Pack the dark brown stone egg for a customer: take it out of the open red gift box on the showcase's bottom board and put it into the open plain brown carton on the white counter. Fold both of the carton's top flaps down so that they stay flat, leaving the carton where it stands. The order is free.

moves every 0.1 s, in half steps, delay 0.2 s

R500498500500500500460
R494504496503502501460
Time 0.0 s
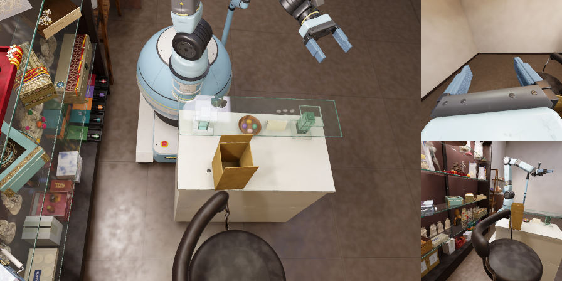C563 R621691424547507412412502453094e496644508

R485516489506504500460
R469532475515508499468
R454548464522512500500
R440562454524516502500
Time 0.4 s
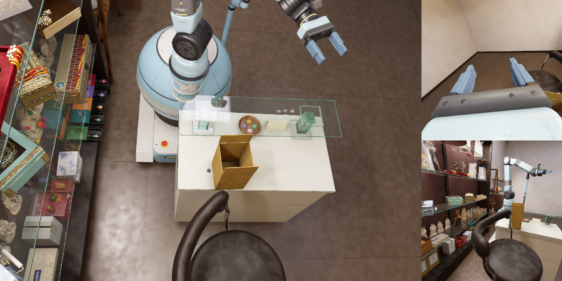C563 R617695421545512411410505456066e495645509

R432570451527518503500
R425572449527520503500
R422572452525520503500
R423572454525520503500
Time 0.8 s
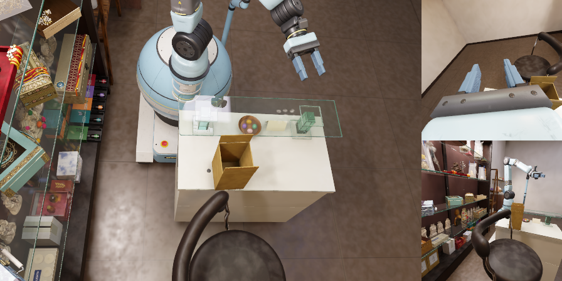C563 R603710411533529410405511469052e495645509

R421570455522520502500
R422570457520518503500
R421570459520518503500e512498487
R418570463518520504500
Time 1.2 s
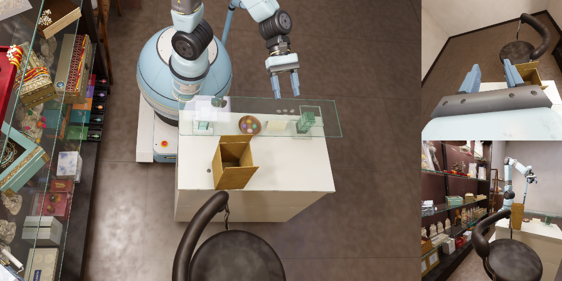C563 R586726401520545413402513485052e497644509

R418568464517518504500
R416570465516518503500
R416568465516518503500
R418568469516518503500
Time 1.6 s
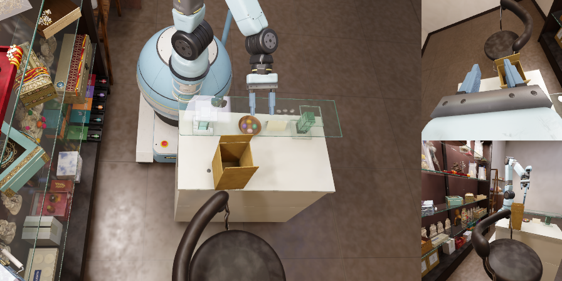C563 R568741393507556418401512500052e501644506

R417568471514518503500
R415568472512518504500
R415570474512518504500
R416570476512518504500
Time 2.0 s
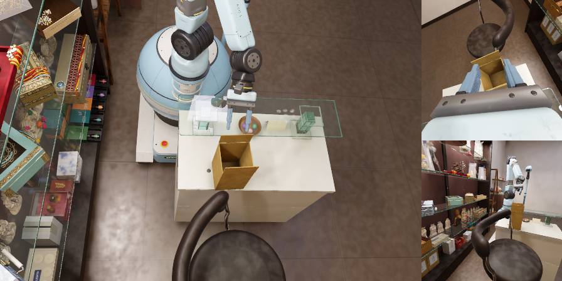C563 R550757386495565424401509514052e510643499

R415568479512518504500
R415568479512516504500
R416570480512516504500
R415572483510516503500
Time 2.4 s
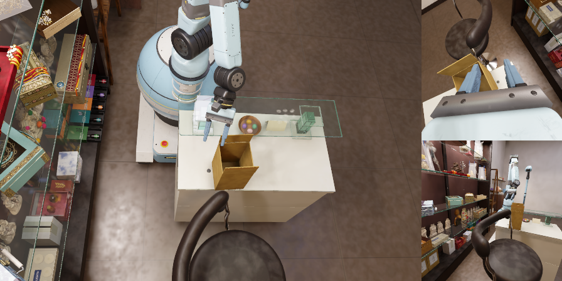C563 R532772381484571432404504527052e521643487

R415572485510516503500
R416572487510516505500
R417572489510516505500e533532400
R417572490510514505500e519536397
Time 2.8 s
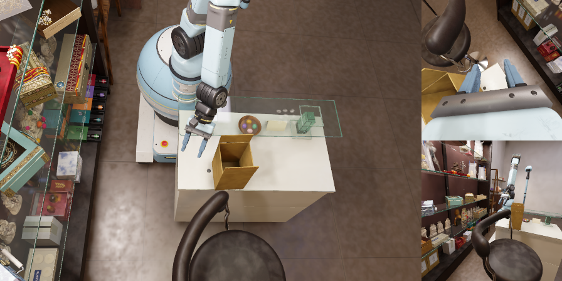C563 R514788377475576440408500538052e531647468

R418574492510514505500e503540394
R417574495508514505500e490544393
R418574497508512505500e480548396
R420574498508512504500e475554398
